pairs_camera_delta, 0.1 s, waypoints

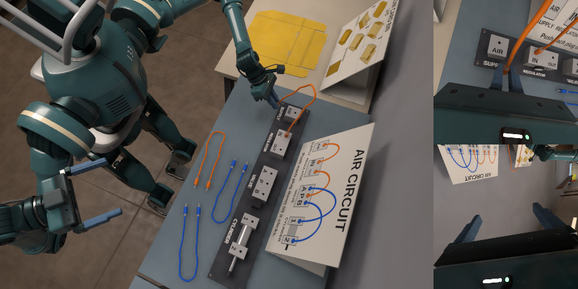R -233 91 605, 91 -33 25, -40 -84 37, 110. L 221 -152 1051, 57 61 55, -42 79 -44, 13. Base. Camera 1836, -5 -44 -90

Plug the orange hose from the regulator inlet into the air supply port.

R: position x=+0 y=+0 z=+1 | L: position x=+39 y=-15 z=-20 rotation rx=-1.4 ry=+12.8 rz=+3.0 grip=-13 | base forward=+0 left=+0 turn_left=+0.0
